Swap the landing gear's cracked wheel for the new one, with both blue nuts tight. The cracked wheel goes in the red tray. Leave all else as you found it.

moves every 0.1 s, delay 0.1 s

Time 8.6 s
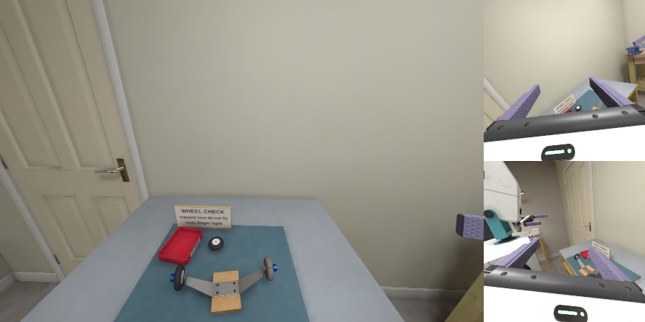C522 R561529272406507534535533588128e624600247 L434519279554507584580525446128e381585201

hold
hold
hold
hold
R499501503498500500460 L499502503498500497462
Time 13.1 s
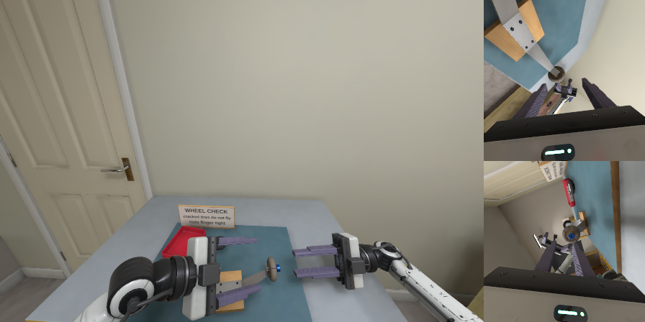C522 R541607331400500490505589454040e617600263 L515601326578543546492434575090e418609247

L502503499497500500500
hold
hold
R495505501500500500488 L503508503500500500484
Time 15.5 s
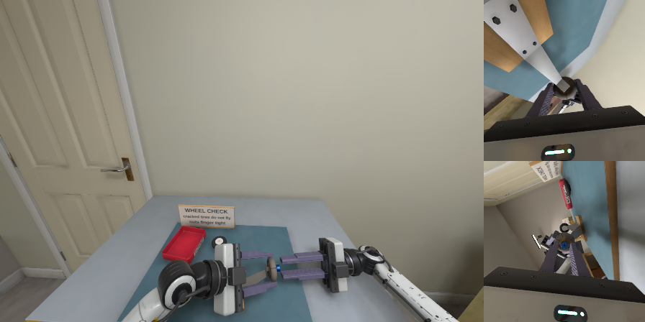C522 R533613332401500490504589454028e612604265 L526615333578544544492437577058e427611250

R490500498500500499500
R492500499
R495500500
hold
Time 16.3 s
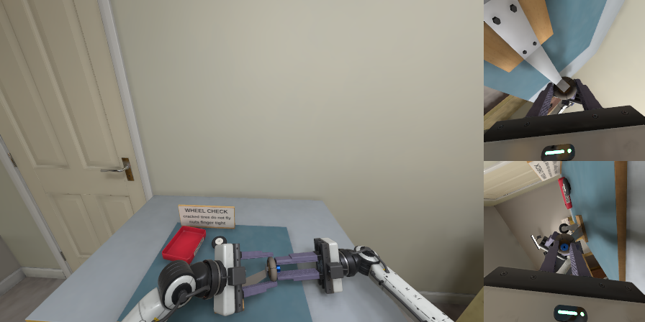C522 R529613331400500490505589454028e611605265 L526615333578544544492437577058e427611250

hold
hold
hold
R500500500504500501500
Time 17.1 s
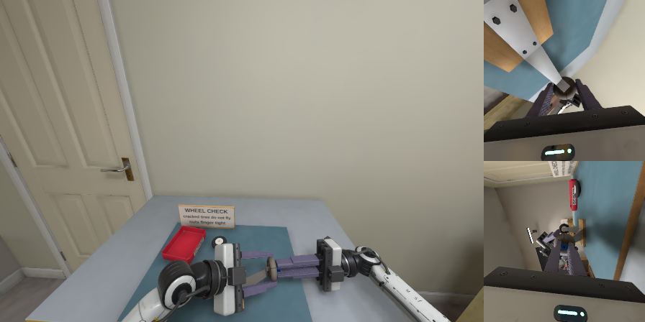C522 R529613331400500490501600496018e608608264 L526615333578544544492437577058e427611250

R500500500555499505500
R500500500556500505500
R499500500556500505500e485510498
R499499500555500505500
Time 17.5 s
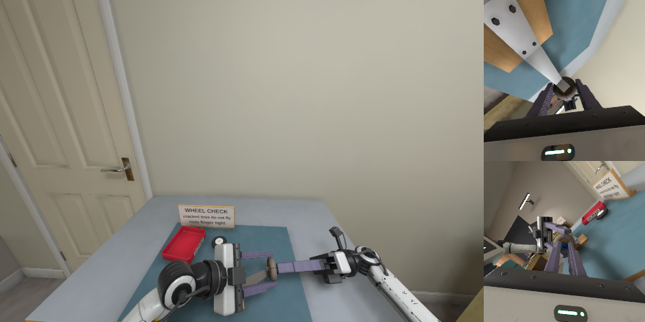C522 R529613331400501490494570571018e603611263 L526615333578544544492437577058e427611250

R499499500555499505500
R500499499556499505500
R500499499556499505500
R500500499555499505500
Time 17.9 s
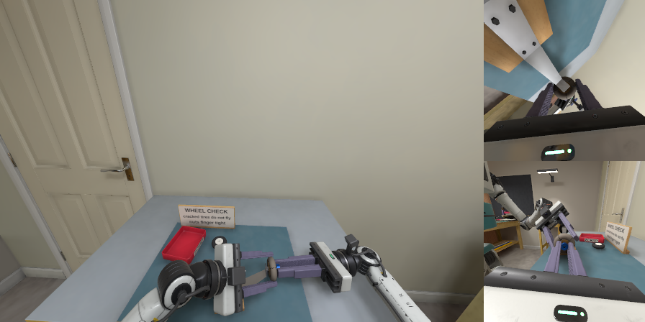C522 R529613331400501490490494599018e598614263 L526614333578544544492437577058e427611250

R499500500555499505500
R499500499556499505500e486505501
R499499499556499505500
R499499499552499504510
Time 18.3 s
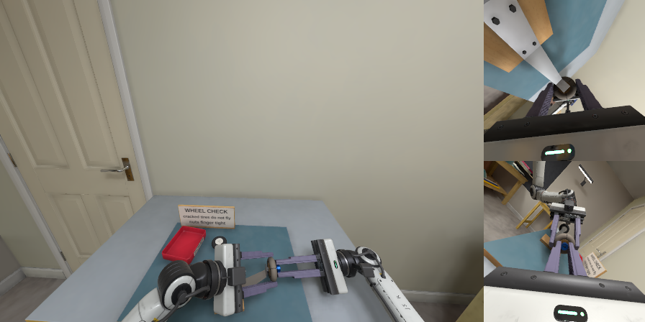C522 R529614331400500491494422562018e593616263 L526615332578544544492437577058e427611250

R500500499538499503509
R500500499517499501500
R499500499486500499500
R499500500459500496500
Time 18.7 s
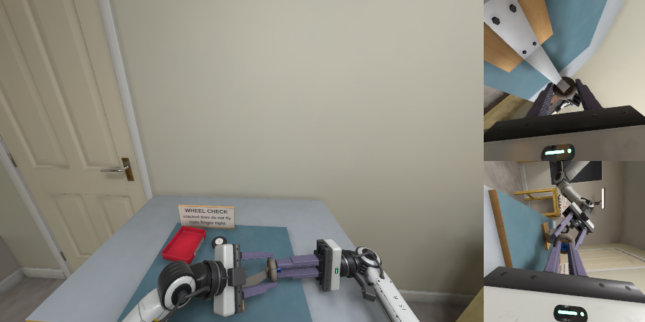C522 R529613331400500490498403525027e592617263 L526615333578544544492437577058e427611250

R500500500446500495500e508497501
R501500500444500495500
R500500500444500496500
R500500500444500496500
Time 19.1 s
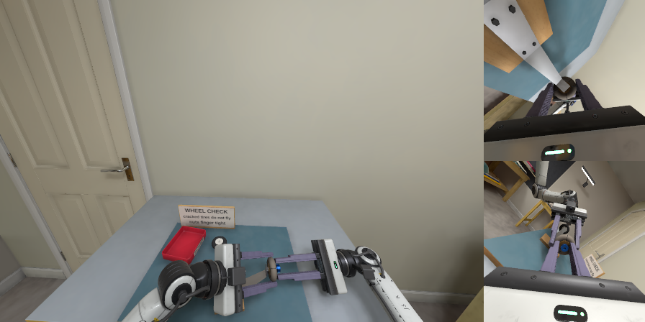C522 R529613331401500490491449586027e596615263 L526615333578544544492437577058e427611250

R500501500445500495500
R500501500445500495500
R501500501444501495500e509496500
R501500500444501495500
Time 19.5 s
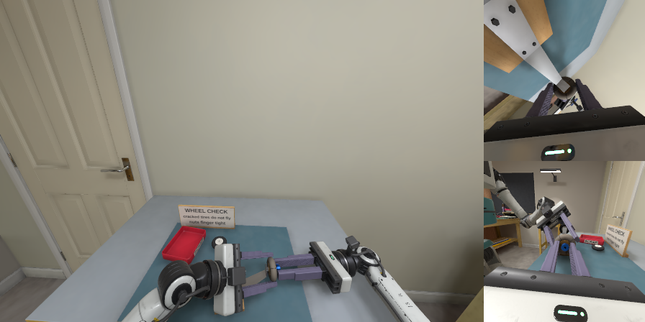C522 R529614331401500490490530595027e601612263 L526615333578544544492437577058e427611250

R500500500445500495500
R500500500445500496500
R500499500445501496500
R500500500444500495500
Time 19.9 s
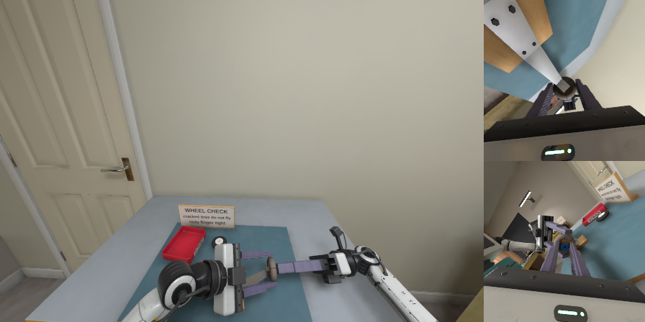C522 R529613331401500490496591541027e606609264 L526615333578544544492437577058e427611250

R500500500444500495500
R500500500448500495484
R500500500463500497500
R500500500483500499500
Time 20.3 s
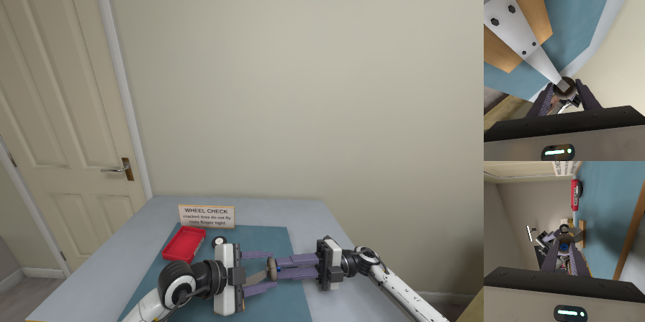C522 R529613331401500490504594465027e611605265 L526615333578544544492437577058e427611250

R500500500514500501500e495505498
R500500500541500503500
R500500500554500505500
R500500500556500505492
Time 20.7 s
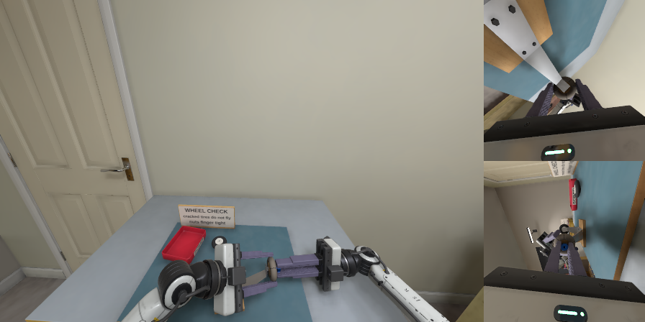C522 R529613331401500490501600496017e608608264 L526615333578544544492437577058e427611250

R500500500556500505500
R500500500556500505500
R500500500555500505500
R500500500555500505500e486508499
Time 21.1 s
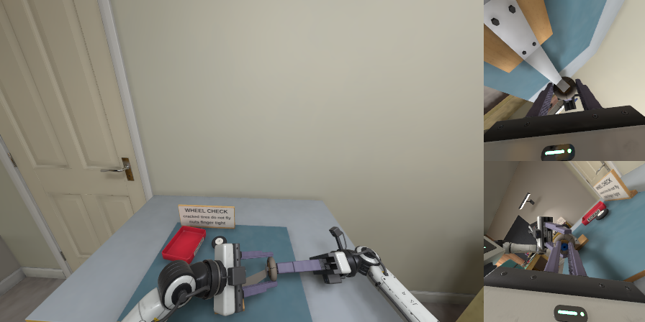C522 R529613331400500490493570571017e603611263 L526614333578544544492437577058e427611250

R500500500555500505500
R500500500556500505500
R500499500556500504500
R500499500555500504500
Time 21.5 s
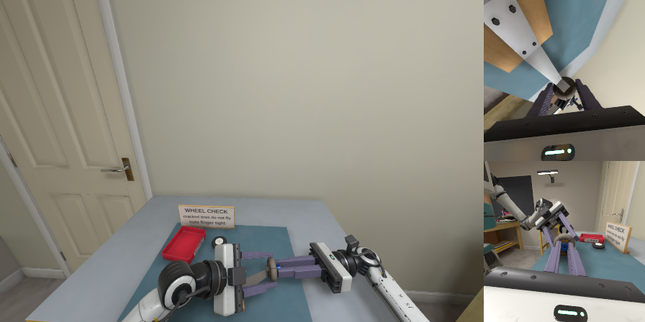C522 R529614331400500490490494599017e598614263 L526615333578544544492437577058e427611250

R500499499555499505500e487506501
R500500499556499505500
R499500499556500505500
R499500499553500504510
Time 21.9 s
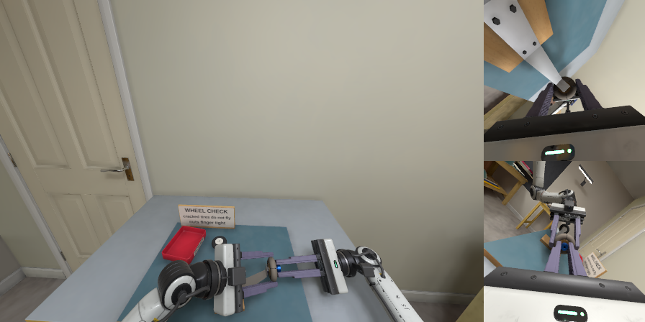C522 R529613331400500491494422562017e593616263 L526614332578544544492437577058e427611250

R499500499538499503509
R500500499521499502500
R500500500
R500500501502500500500 L500500500
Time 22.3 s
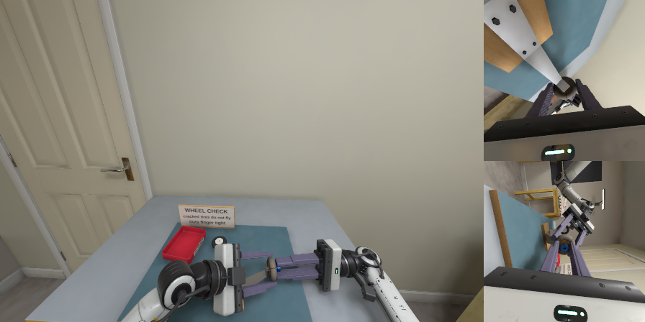C522 R529613331400500490499402518026e591617263 L526615333578544544492437577058e427611250

hold
R500500500
hold
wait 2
R500500500477500498500
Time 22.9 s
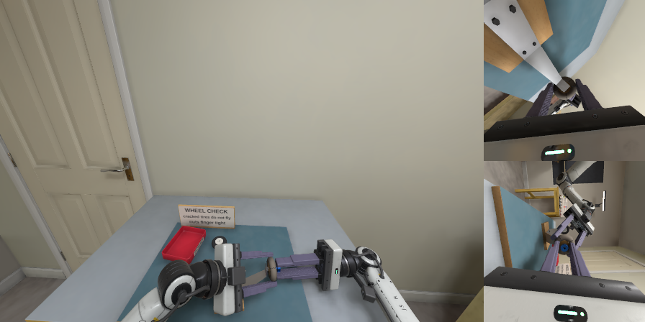C522 R529613331400500490498402518026e591617263 L526615333578544544492437577058e427611250

R500500500454500496500e506497500
R500500500445500495500
R500500500444500495500
R500500500444500495500
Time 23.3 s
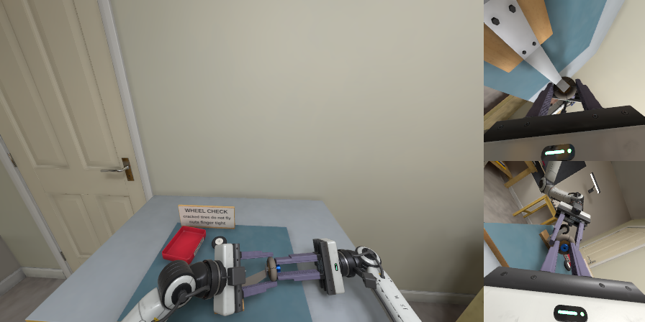C522 R529613331401500490492433573026e595615263 L526615333578544544492437577058e427611250

R501500500445500495500e509497500
R501500501445501495500
R500499500444501496500
R500500500444500496500
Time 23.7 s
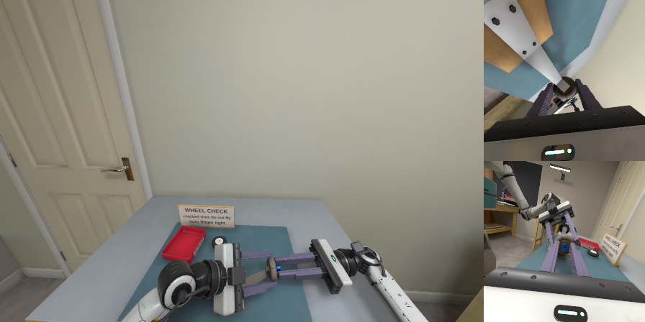C522 R529613331400501490490509599026e600613263 L526614333578544544492437577058e427611250

R500500500445500495500
R500500501445500495500
R500500500444501495500
R500500500444501495500e509493500
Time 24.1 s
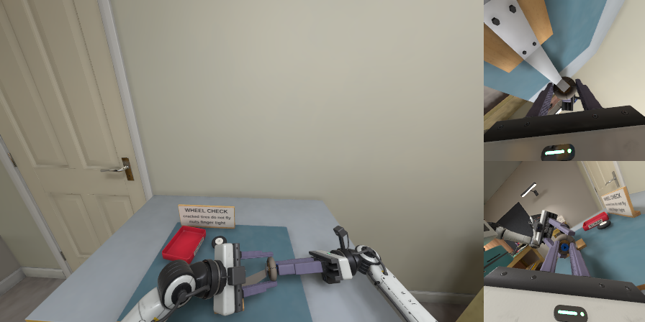C522 R529613331401500490494580559026e605610264 L526614333578544544492437577058e427611250

R500500499445500496500
R500500500445500496500
R500500500448500495484
R501500500462500496500
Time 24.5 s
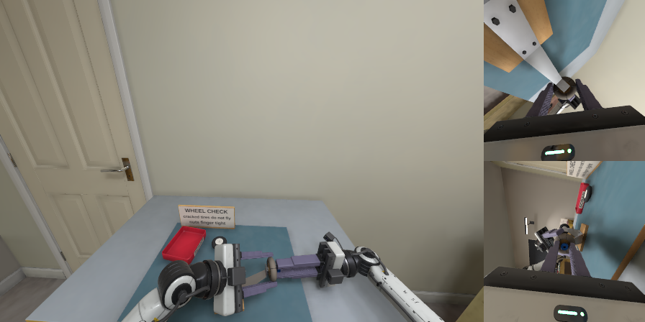C522 R529613331401500490502598481026e609606265 L526615333578544544492437577058e427611250

R500500500483501498500
R500500500514500501500
R500500500541500503500
R500500501554500505500
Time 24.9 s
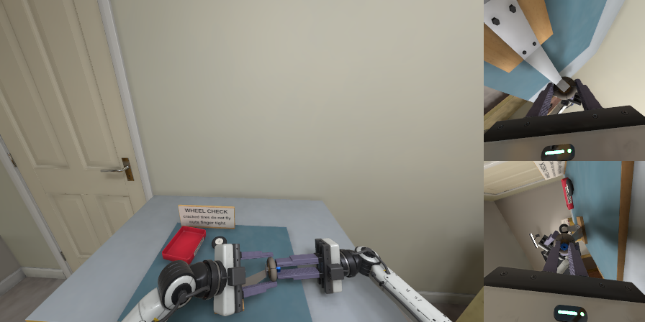C522 R529613331401501490503597475017e609607264 L526615333578544544492437577058e427611250

R500500500556499505500
R500500500555500505493e485511498
R500499500555500505500
R500499500556500505500
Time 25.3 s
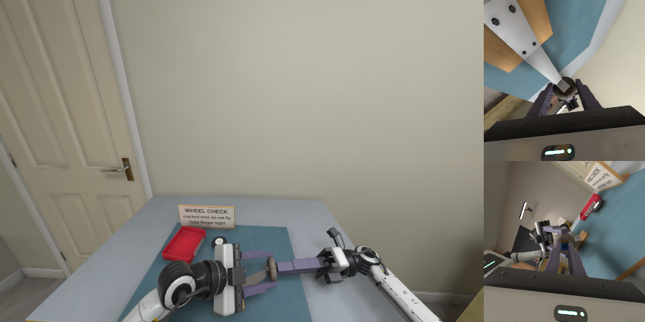C522 R529614331400501490495584555017e603611263 L526615333578544544492437577058e427611250

R500499500556499505500
R500499500555499505500
R500499500555499505500
R500499500556499505500e487507500
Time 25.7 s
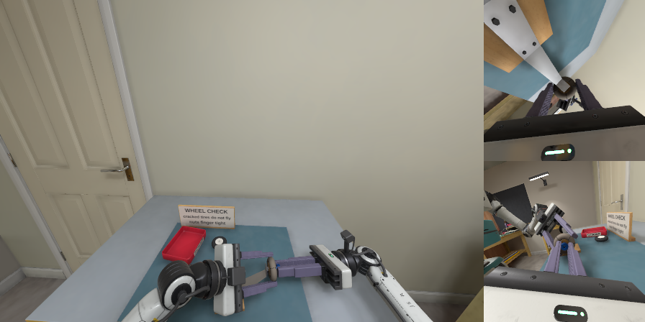C522 R529613331400501490491515598017e599613263 L526614333578544544492437577058e427611250

R500499500556499505500
R500499499556499505500
R500500499555500505500
R500500499555499505500
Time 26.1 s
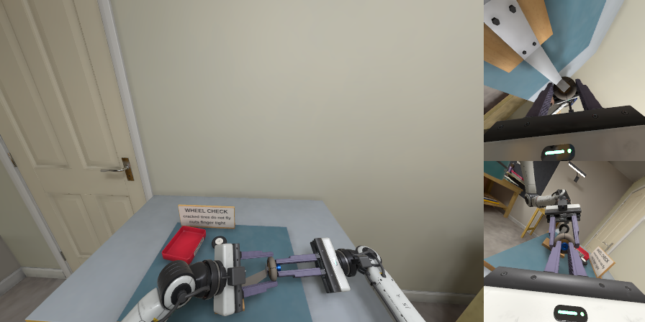C522 R529613332400500491492436577017e594616263 L526614332578544544492437577058e427611250

R499500500553499504510
R499500500538499503509e491503501
R500500499517500501500
R500500500486500498500
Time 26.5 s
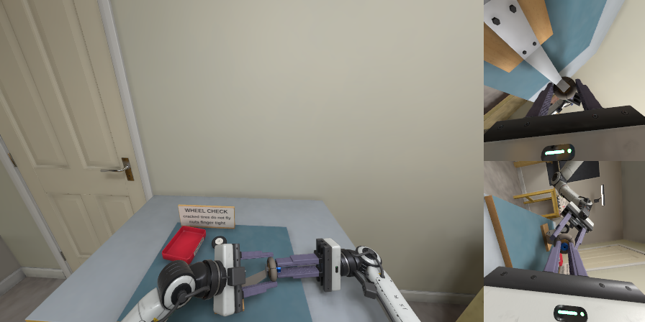C522 R529613331400500490498403523027e591617263 L526615333578544544492437577058e427611250

R500500500459500496500
R500500501446500496500
R500500500444500496500
R500500500444501495500e508496499
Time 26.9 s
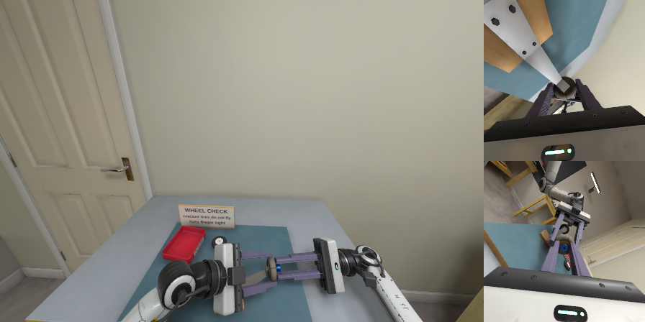C522 R529613331401500490492433574026e595615263 L526615333578544544492437577058e427611250

R500500500444501495500
R500500500445500495500
R501501500445500496500
R501500500444501496500
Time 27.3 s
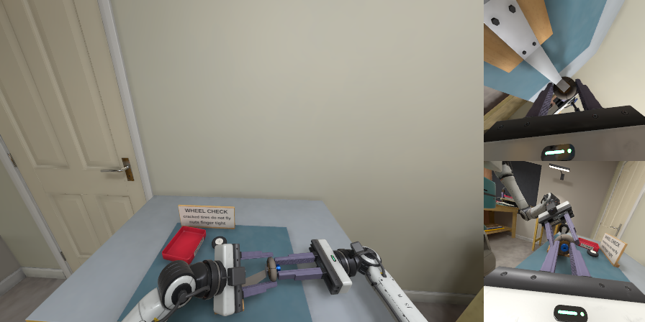C522 R529613331401501490490509599026e599613263 L526615333578544544492437577058e427611250

R500500500444501495500
R500500500445500495500e510495501
R500500500445500496500
R500500500444500495500
